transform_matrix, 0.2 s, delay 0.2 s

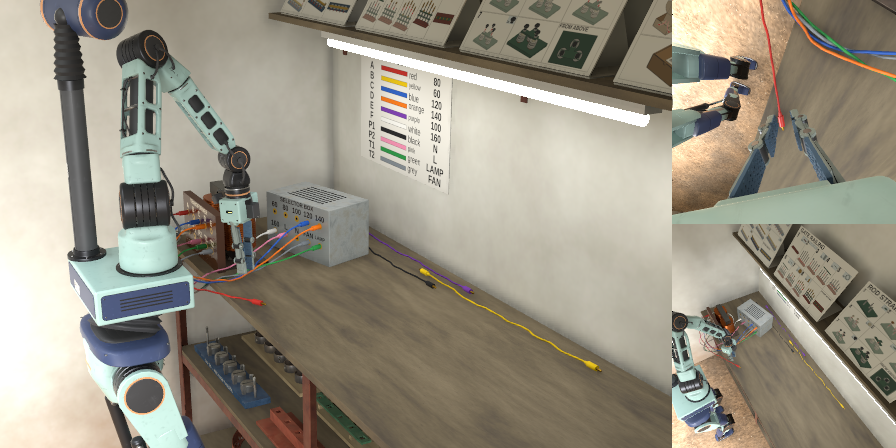R 326 158 102, 4 -7 -100, 81 59 -1, 24. Base. Camera -510 -1988 966, 43 84 -31, 89 -46 -1
matrix: -0.591 0.805 0.043 0.326 0.802 0.593 -0.068 0.158 -0.081 -0.006 -0.997 0.102; gripper: 0.024
base: 0.000 0.000 0.000

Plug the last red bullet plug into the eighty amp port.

matrix: -0.500 0.865 0.042 0.346 0.861 0.502 -0.080 0.112 -0.091 -0.004 -0.996 0.075
